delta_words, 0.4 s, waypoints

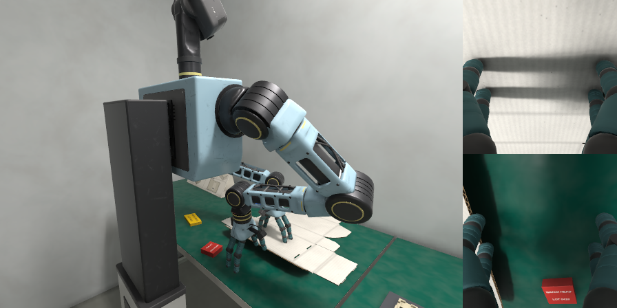R 44 470 695, 11 99 10, -74 14 -65, 112, tips 19 -65 131, 19 66 131, -19 66 131, -19 -64 132. L 171 504 897, 1 100 1, -66 0 75, 112, tips 18 66 131, 19 -67 130, -19 -67 131, -19 66 131. Base. Camera 1337, 0 19 98, 100 2 0

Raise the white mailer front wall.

R right 7 down 1 away 7 tipaway 1 tipright 2t500488494i500500500m500500500r500487494 L left 1 down 10 near 1 tipaway 0 close 10t500496502i500503502m500502500r500496502 B500500500
